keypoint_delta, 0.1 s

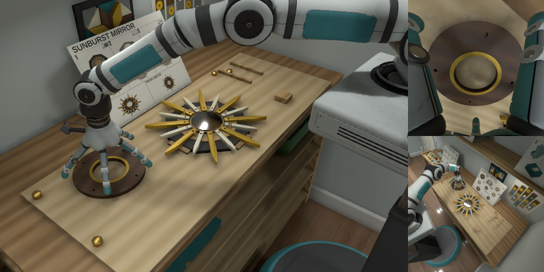R -266 702 755, 0 100 0, 87 0 50, 158, tips 0 -117 127, 113 -37 129, 70 96 129, -69 96 129, -112 -37 129. Base. Camera 743, 0 62 78, 100 -1 0

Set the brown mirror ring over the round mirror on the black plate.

R501521499498498500498500500t500500500i500500500m500500500r500500499l500500500 B500500500
